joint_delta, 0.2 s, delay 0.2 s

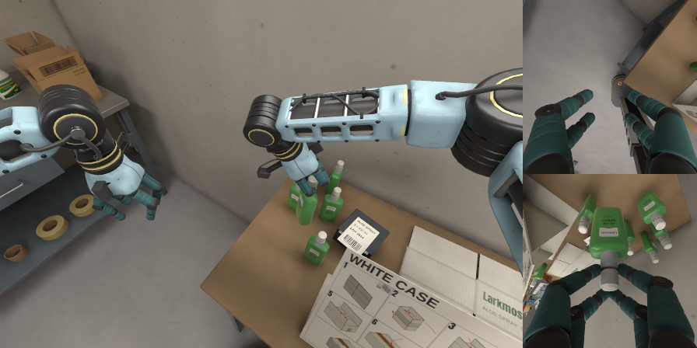R joints 103 13 -111 88 87 -103 63, 484 -130 315, 9 -56 -82, 99 15 1, 18, tips 19 -18 130, 19 16 131, -19 4 131, -19 -6 131. L joints 91 69 -87 124 -88 93 -35, 398 254 333, 0 0 -100, 1 -100 0, 44, tips 19 30 131, 19 -30 131, -19 -30 131, -19 29 131. Torso joints 904. Base. Head 0 49. Camera 133 2 741, 66 0 -75, 0 -100 0

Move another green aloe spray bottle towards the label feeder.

R553667468518448521344485t500520491i500469483m500470478r500531479 L500501500501499500499499t500500500i500500500m500500500r500500500 B500500500 E500500
